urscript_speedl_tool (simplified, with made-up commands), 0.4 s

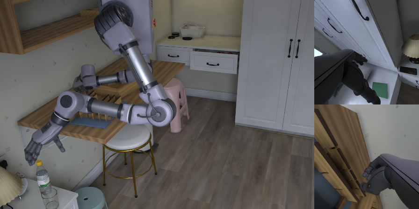R -472 766 1771, 17 81 56, -97 4 25, 15, tips 15 32 124, 22 62 125, 5 61 125, -11 40 66, -27 37 59. L -431 658 970, -7 100 2, 87 5 50, 96, tips 15 12 123, 26 -105 124, 5 -106 125, -16 -106 122, -40 -102 103. Base. Camera 1757, -2 44 90, 100 4 0

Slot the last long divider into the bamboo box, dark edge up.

right: speedl(in_tool([0.053, 0.010, 0.003, -0.01, 0.00, -0.02]), a=5)
right: rq_move(214)
right: set_thumb([0.000, 0.000, 0.000])
right: set_index([0.000, 0.000, 0.000])
right: set_middle([0.000, 0.000, 0.000])
right: set_ring([0.000, 0.000, 0.000])
right: set_little([0.000, 0.000, 0.000])
left: speedl(in_tool([0.000, 0.000, 0.000, 0.00, 0.00, 0.00]), a=5)
left: rq_move(0)
left: set_thumb([0.000, 0.000, 0.000])
left: set_index([0.000, 0.000, 0.000])
left: set_middle([0.000, 0.000, 0.000])
left: set_ring([0.000, 0.000, 0.000])
left: set_little([0.000, 0.000, 0.000])
set_base([0.000, 0.000, 0.000])
